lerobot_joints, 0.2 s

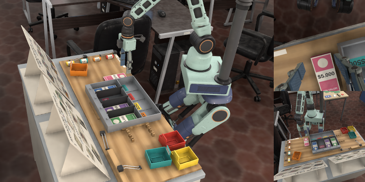R joints -13 16 -15 123 7 42 149, 419 -4 83, 0 0 -100, -41 91 0, 71. Torso joints 289. Base. Camera 453 1570 1103, -6 -80 -60, -100 2 7
{"j1.pos": -13.0, "j2.pos": 16.2, "j3.pos": -15.4, "j4.pos": 122.7, "j5.pos": 6.5, "j6.pos": 41.7, "j7.pos": 149.4, "grip.pos": 51, "t1.pos": 289.4, "forward.pos": 0.0, "left.pos": 0.0, "turn_left.pos": 0.0}

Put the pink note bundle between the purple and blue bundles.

{"j1.pos": -12.3, "j2.pos": 19.1, "j3.pos": -14.8, "j4.pos": 123.9, "j5.pos": 8.1, "j6.pos": 37.6, "j7.pos": 147.9, "grip.pos": 51, "t1.pos": 289.4, "forward.pos": 0.0, "left.pos": 0.0, "turn_left.pos": 0.0}
